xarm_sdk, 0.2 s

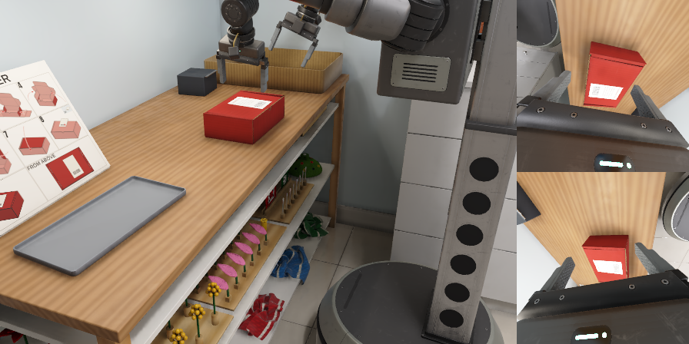R 505 -197 948, 36 23 -91, -93 -5 -38, 110. L 502 119 938, 12 -26 -96, 99 5 11, 109. Base. Camera -91 1227 1283, 40 -80 -44, -90 -44 -1
right.set_servo_cartesian([505.5, -197.0, 948.0, -157.4, 11.1, -82.4])
right.set_gripper_position(848)
left.set_servo_cartesian([501.8, 118.9, 938.1, 173.2, 15.2, 91.3])
left.set_gripper_position(846)
base.move(0.0, 0.0, 0.0)

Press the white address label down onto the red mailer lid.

right.set_servo_cartesian([505.5, -196.9, 947.9, -157.4, 11.1, -82.4])
left.set_servo_cartesian([489.8, 159.2, 947.0, 170.4, 12.3, 90.9])
